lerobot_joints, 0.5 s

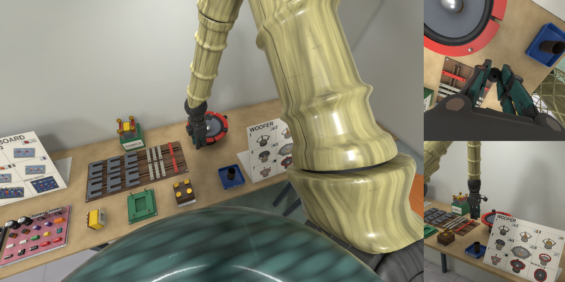R joints 129 1 10 116 -35 -15 -59, 636 -140 164, 1 0 -100, -99 -15 -1, 23. Torso joints 787. Base. Head -19 52. Camera 121 -25 849, 58 -20 -79, -33 -94 0
{"j1.pos": 128.5, "j2.pos": 0.8, "j3.pos": 10.4, "j4.pos": 116.2, "j5.pos": -35.2, "j6.pos": -15.1, "j7.pos": -58.8, "grip.pos": 20, "t1.pos": 787.2, "forward.pos": 0.0, "left.pos": 0.0, "turn_left.pos": 0.0, "pan.pos": -19.2, "tilt.pos": 52.0}

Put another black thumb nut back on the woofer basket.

{"j1.pos": 126.0, "j2.pos": 10.0, "j3.pos": 17.4, "j4.pos": 108.5, "j5.pos": -48.2, "j6.pos": -27.2, "j7.pos": -86.5, "grip.pos": 16, "t1.pos": 786.0, "forward.pos": 0.0, "left.pos": 0.0, "turn_left.pos": 0.0, "pan.pos": -19.1, "tilt.pos": 52.0}
